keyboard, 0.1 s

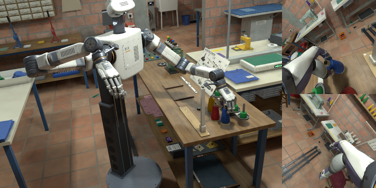R -170 500 1084, 0 100 0, 59 0 -81, 96, tips 15 -12 123, 21 106 124, 4 106 125, -13 107 122, -28 104 102. L 440 849 1410, 0 100 0, -47 0 88, 32, tips 15 -22 125, 24 -70 125, 7 -69 125, -10 -41 57, -22 -42 51. Base. Camera 976, -4 44 90, 100 10 0

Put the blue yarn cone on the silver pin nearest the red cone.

L> d3 r17 w4 x15
